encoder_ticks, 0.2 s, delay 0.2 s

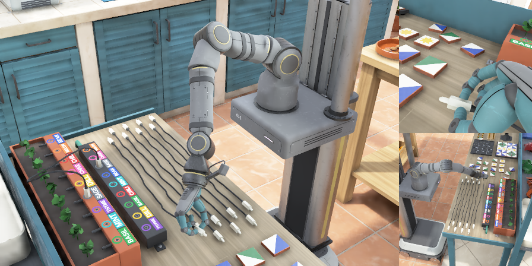R joints 10 63 46 92 46 -10 -44, 549 310 42, -8 57 -82, 99 13 -1, 3, tips 14 26 91, 18 46 91, 6 36 58. Torso joints 574. Base. Camera 955 982 841, -44 -72 -54, -85 52 0
2165,2762,2566,3097,2577,1934,1549,3,14,26,91,18,46,91,6,36,58,574,0,0,2048

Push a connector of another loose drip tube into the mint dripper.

1753,2535,2032,3040,2687,2157,1618,0,15,30,88,17,40,87,6,36,54,574,0,0,2048
